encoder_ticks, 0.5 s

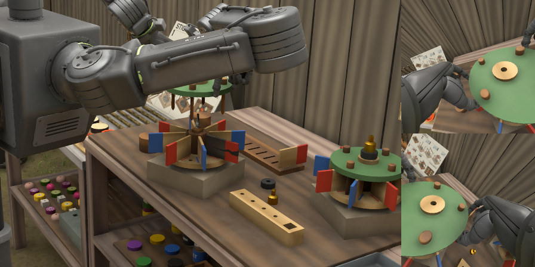R joints 120 54 -113 128 72 -56 82, 473 -119 259, -2 25 -97, 100 9 0, 36, tips 10 6 104, 16 73 105, 5 37 62, -8 34 55, -18 33 50. L joints 127 29 -116 130 69 -68 125, 448 36 258, 7 -25 -97, -97 -25 0, 33, tips 10 -8 105, 18 -71 106, 6 -37 62, -8 -33 55, -18 -33 50. Torso joints 713. Base. Camera -557 -1137 705, 64 68 -36, 74 -68 3
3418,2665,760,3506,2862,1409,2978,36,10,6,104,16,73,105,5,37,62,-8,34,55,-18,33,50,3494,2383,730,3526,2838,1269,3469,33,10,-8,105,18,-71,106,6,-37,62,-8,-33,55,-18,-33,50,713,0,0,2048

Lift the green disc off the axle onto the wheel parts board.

3377,2532,787,3388,2876,1427,2996,21,14,8,104,18,69,105,5,37,62,-8,34,56,-18,33,50,3488,2478,692,3481,2826,1321,3337,19,15,-12,105,20,-67,106,6,-37,62,-8,-33,55,-18,-33,49,713,0,0,2048
